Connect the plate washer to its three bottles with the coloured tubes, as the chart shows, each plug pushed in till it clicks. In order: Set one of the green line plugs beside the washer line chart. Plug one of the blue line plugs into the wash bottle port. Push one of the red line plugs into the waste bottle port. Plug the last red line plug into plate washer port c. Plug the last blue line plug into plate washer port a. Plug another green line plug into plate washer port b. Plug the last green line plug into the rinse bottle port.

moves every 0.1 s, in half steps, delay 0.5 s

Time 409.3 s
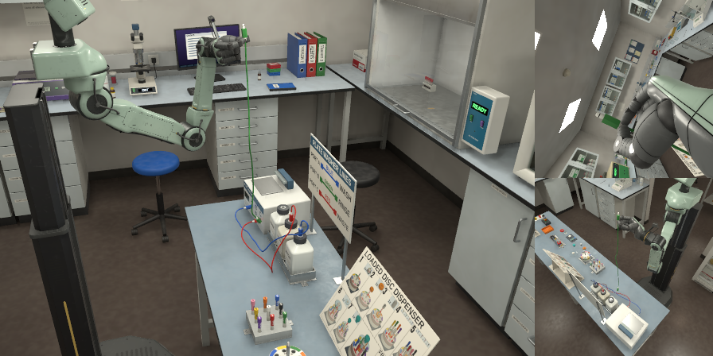C528 R482590655588473460462511408000t522544629i525563631m509554576r487552568e424689691

hold
hold
hold
hold
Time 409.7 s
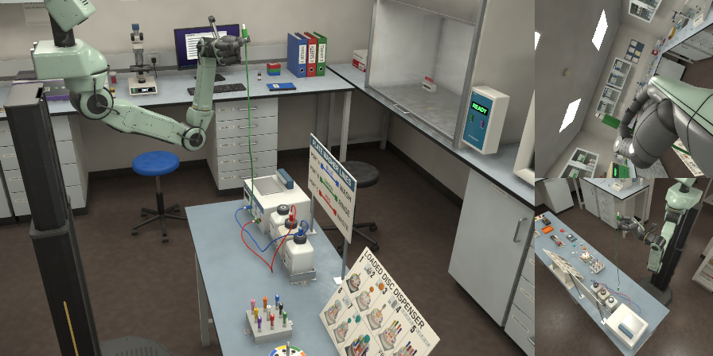C528 R482590655588473460462511408000t522544629i525563631m509554576r487552568e424689691

hold
hold
hold
hold
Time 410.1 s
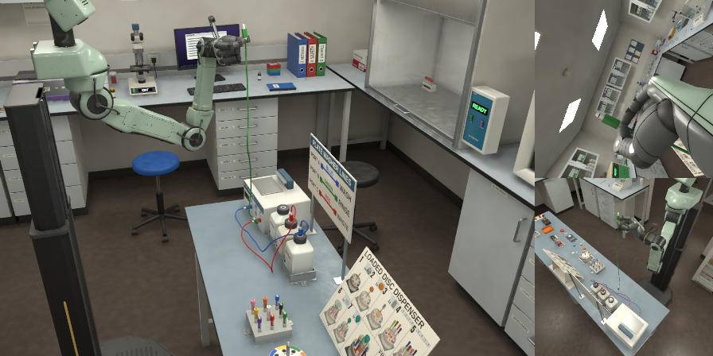C528 R482590655588473460462511408000t522544629i525563631m509554576r487552568e424689691

hold
hold
hold
hold
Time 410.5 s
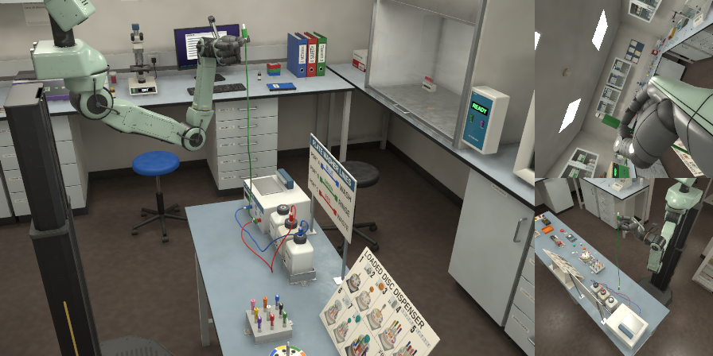C528 R482590655588473460462511408000t522544629i525563631m509554576r487552568e424689691

hold
hold
hold
R485502519500498500500
